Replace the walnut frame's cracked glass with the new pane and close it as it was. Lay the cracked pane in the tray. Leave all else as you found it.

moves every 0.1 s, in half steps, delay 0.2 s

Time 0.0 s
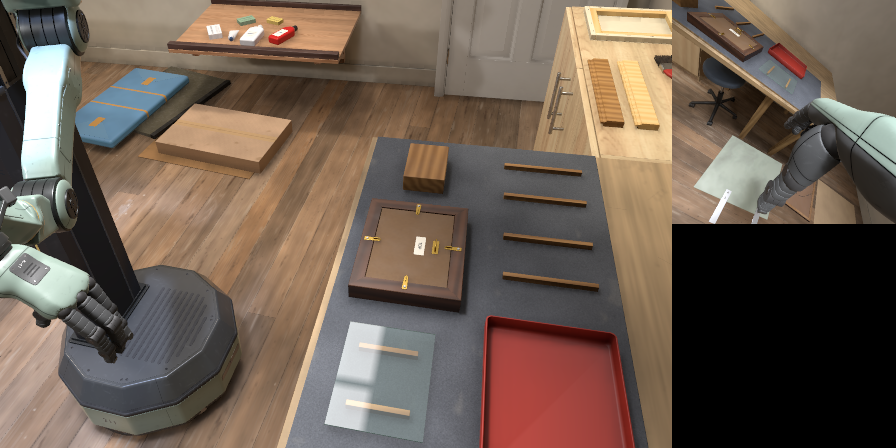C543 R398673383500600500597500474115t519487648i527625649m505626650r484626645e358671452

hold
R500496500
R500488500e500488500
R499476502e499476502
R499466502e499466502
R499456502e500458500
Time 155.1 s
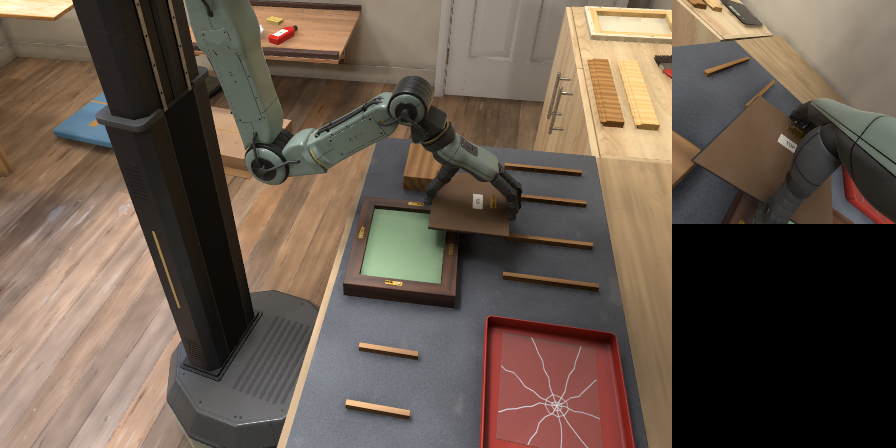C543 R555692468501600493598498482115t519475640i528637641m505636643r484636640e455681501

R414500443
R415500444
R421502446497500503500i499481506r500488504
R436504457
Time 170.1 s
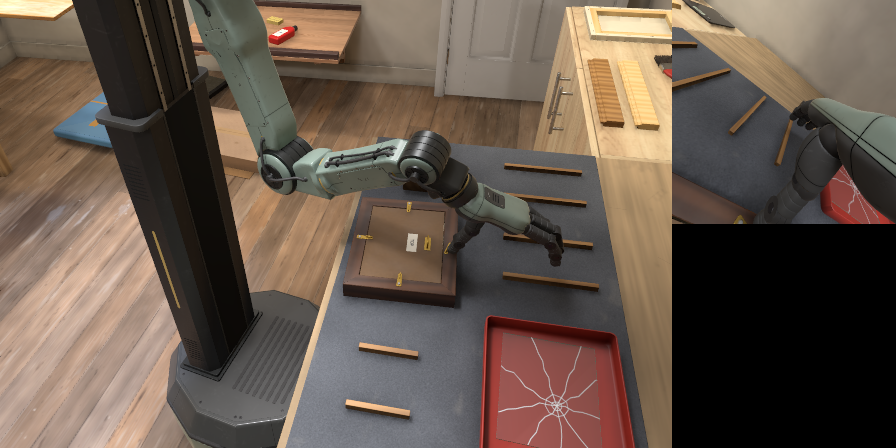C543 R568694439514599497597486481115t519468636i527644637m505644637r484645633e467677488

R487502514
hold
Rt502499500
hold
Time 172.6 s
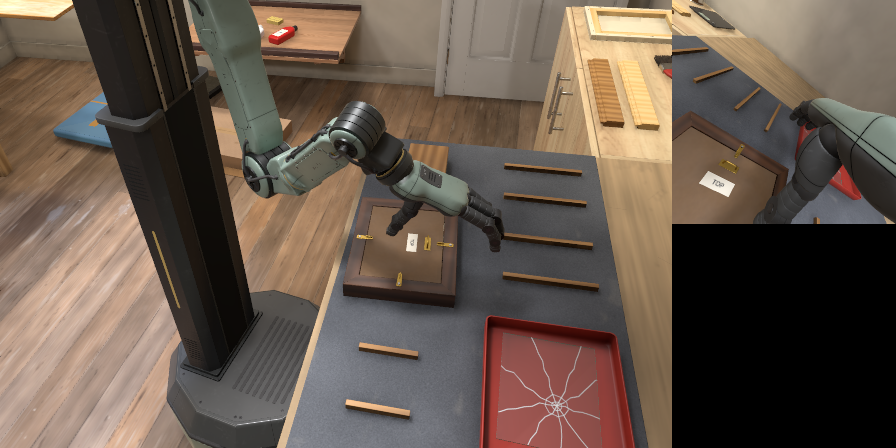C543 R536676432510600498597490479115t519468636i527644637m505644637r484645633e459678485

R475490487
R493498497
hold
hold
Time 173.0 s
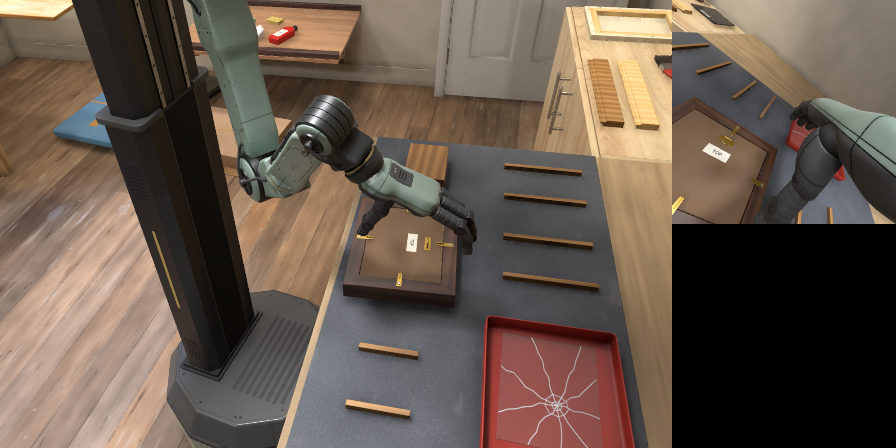C543 R527673428508600498597492479115t519468636i527644637m505644637r484645633e458678482

hold
hold
hold
hold
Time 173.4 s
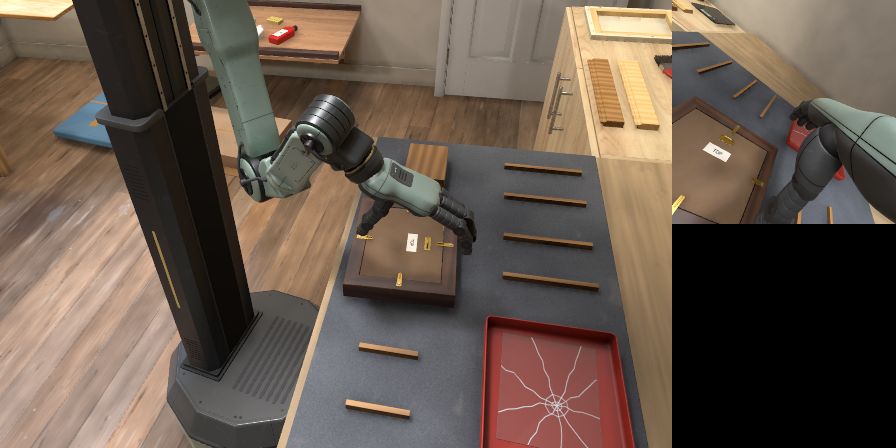C543 R527673428507600498598492479115t519468636i527644637m505644637r484645633e458678482

hold
hold
hold
hold
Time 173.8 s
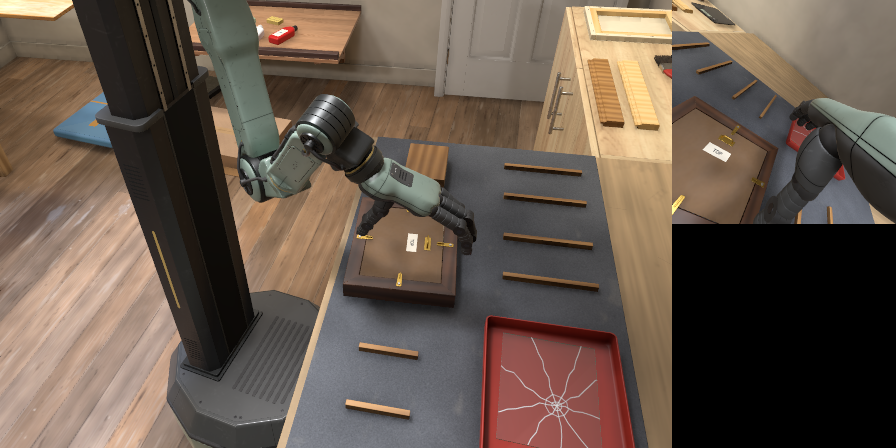C543 R527673428507600498598493479115t519468636i527644637m505644637r484645633e459678482

hold
hold
hold
hold
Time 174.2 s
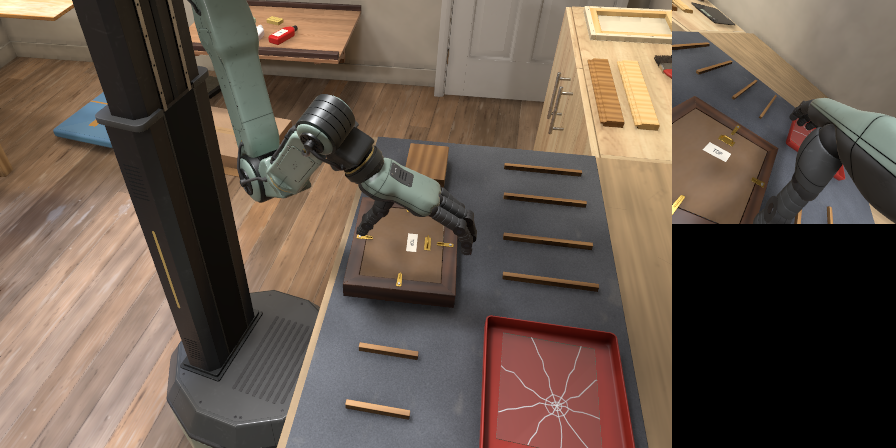C543 R527673428507600498598493479115t519468636i527644637m505644637r484645633e459678482

done
